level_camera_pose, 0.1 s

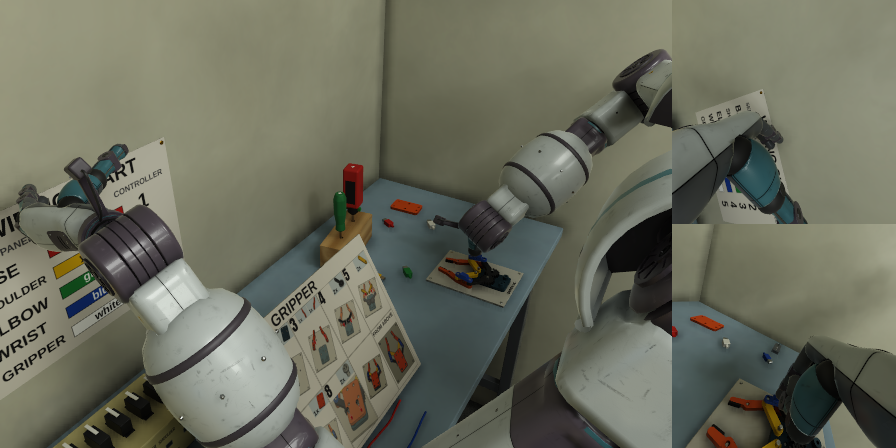R 352 814 1198, 4 95 30, 52 -28 81, 0, tips 30 54 100, 26 59 153, 8 55 93. L -366 372 734, -14 -9 99, 90 -43 9, 119, tips 21 14 152, 30 -130 154, 6 -130 154. Base. Camera 868, 0 52 85, 100 0 0
R588703550504595530552472581000t500500500i500500500m500500500 L409593434486491599590457509119t500500500i500500500m500500500 B500500500

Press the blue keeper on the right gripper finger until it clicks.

R588705549503595530552472581000t500502500i500501500m500499500 L409593433
